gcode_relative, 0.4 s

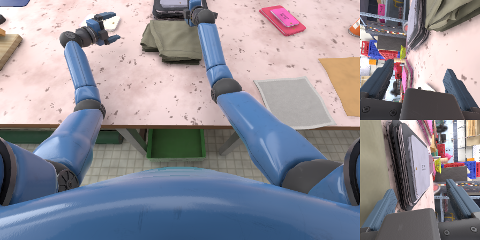R 911 -37 139, 92 28 -26, 25 8 96, 90. L 817 319 106, 81 -54 -22, -19 12 -98, 90. Base. Head 0 64. Camera 92 0 556, 43 0 -90, 0 -100 0

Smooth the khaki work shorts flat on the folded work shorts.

T1 G91 G1 X12.1 Y49.0 Z-7.6 A0.0 B0.0 C-2.4 S89.8
